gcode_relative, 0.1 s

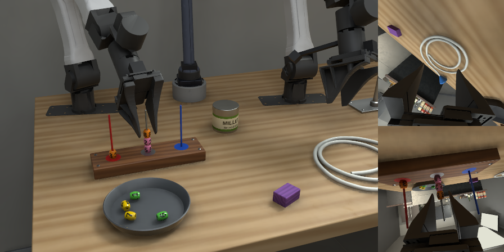R 356 -127 875, 75 30 -59, -37 93 0, 34. L 323 300 910, 54 -1 -84, -56 74 -37, 75. Camera 1150 -115 1277, -89 9 -45, 10 99 -1

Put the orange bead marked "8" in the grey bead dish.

G4 P0
